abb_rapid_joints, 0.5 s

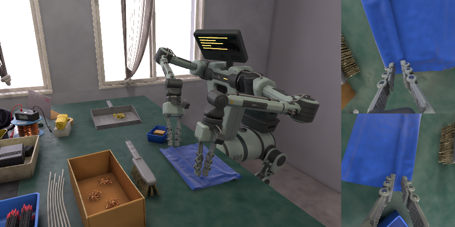R joints 110 -9 -109 75 109 -50 -9, 534 274 805, 18 40 -90, 98 -4 18, 18. L joints 73 78 -62 91 85 -91 -81, 539 505 802, 18 0 -98, -98 4 -18, 17. Torso joints 239. Camera 928 1109 1244, -39 -86 -32, -91 41 0
T_ROB_R: MoveAbsJ [109.7,-9.0,-109.1,75.4,108.7,-49.7,-9.2], vmax, fine, tool0;
T_ROB_R: g_MoveTo 17.7;
T_ROB_L: MoveAbsJ [72.8,78.3,-62.3,91.3,84.8,-91.0,-80.6], vmax, fine, tool0;
T_ROB_L: g_MoveTo 16.7;
Set_torso [239.0];

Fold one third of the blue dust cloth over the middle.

T_ROB_R: MoveAbsJ [101.0,-14.6,-103.1,55.0,117.6,-61.4,-24.9], vmax, fine, tool0;
T_ROB_R: g_MoveTo 8.9;
T_ROB_L: MoveAbsJ [77.4,67.3,-64.9,79.0,82.5,-102.2,-81.3], vmax, fine, tool0;
T_ROB_L: g_MoveTo 8.9;
